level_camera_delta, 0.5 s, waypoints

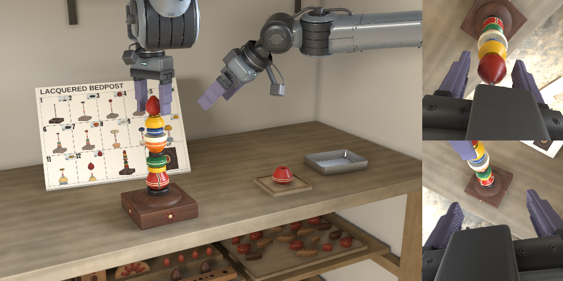R 8 260 1137, -62 71 33, 47 0 88, 94. L -140 293 1182, 0 100 0, 81 0 -59, 62. Base. Camera 566, 0 30 95, 100 2 0

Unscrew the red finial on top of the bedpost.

R501500500 L500500500500500500447 B500499500
